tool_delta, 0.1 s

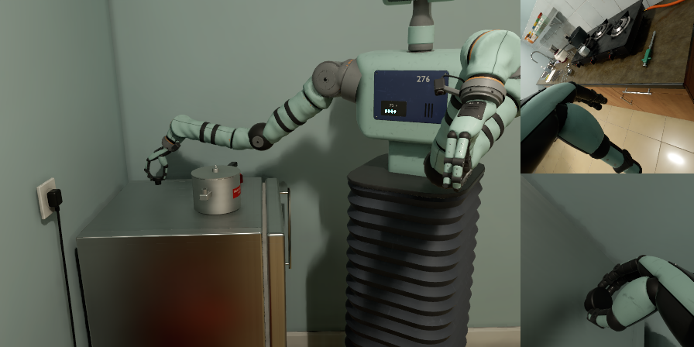R -375 443 1558, 0 100 0, -99 0 12, 27, tips 13 19 104, 21 59 105, 6 60 105. L 303 206 689, 0 100 0, 58 0 82, 81, tips 13 10 103, 18 -89 104, 3 -90 105. Base. Camera 1349, -1 27 96, 100 3 0

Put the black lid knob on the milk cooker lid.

R519468474500500472485t501520494i498490497m500488496 L499500500 B500500500
